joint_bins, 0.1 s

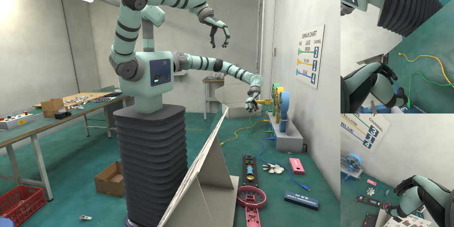R joints 137 53 -93 105 -112 99 -125, 432 -52 513, -1 -1 -100, 99 -15 0, 35, tips 12 15 104, 18 63 106, 4 63 105. L joints 55 70 -69 74 -64 71 32, 497 333 128, 38 -16 -91, 40 92 1, 13, tips 15 -21 91, 14 -57 91, 5 -37 62. Torso joints 321. Base. Camera 761 -918 485, -55 79 -27, 83 55 -7

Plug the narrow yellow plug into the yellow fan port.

128 128 128 128 128 128 128 112 128 128 128 128 128 128 128 128 128 138 117 119 130 116 140 124 44 128 128 128 128 128 128 128 128 128 128 128 128 128
